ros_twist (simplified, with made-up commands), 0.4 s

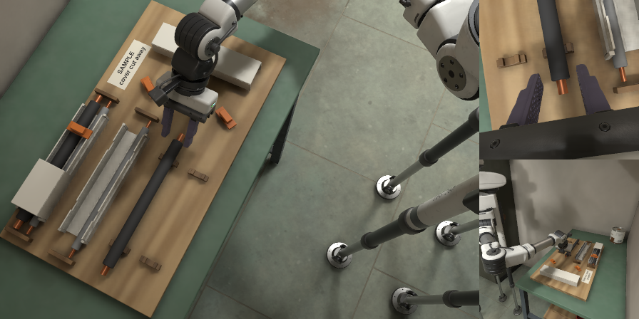R 615 358 66, -12 55 -83, 98 20 0, 40. Base. Camera 314 538 961, 18 -23 -96, -79 -62 0

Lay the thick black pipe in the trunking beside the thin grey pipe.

twist: {linear: {x: -0.003, y: 0.011, z: -0.037}, angular: {x: 0.00, y: 0.00, z: 0.00}}
gripper: {position: 0.040}
cmd_vel: {linear: {x: 0.000, y: 0.000}, angular: {z: 0.000}}
